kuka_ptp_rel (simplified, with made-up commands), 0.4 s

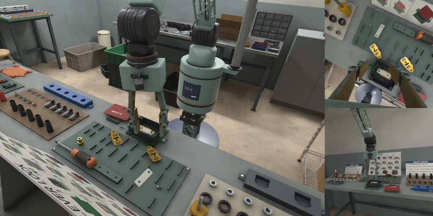R joints -6 37 101 8 43 -19, 796 117 937, -1 10 -100, 32 -94 -10, 80. Torso joints 69. Base. Camera 1243 420 1386, -72 -41 -56, -52 85 5

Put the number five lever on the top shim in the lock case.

PTP_REL {A1 -1.39, A2 1.05, A3 -2.37, A4 -2.31, A5 1.43, A6 -34.49}
